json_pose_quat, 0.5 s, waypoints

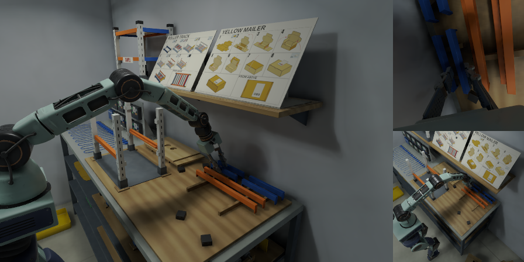R 794 -52 66, 46 -7 -89, -89 0 -46, 31. Base. Camera 70 -777 568, 59 75 -30, 79 -62 1
{"arm": {"position": [0.794, -0.052, 0.066], "rotation": [0.145, -0.681, 0.692, -0.191], "gripper": 0.031}, "base": [0.000, 0.000, 0.000]}

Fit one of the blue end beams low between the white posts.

{"arm": {"position": [0.794, -0.053, 0.053], "rotation": [0.131, -0.684, 0.695, -0.179]}}
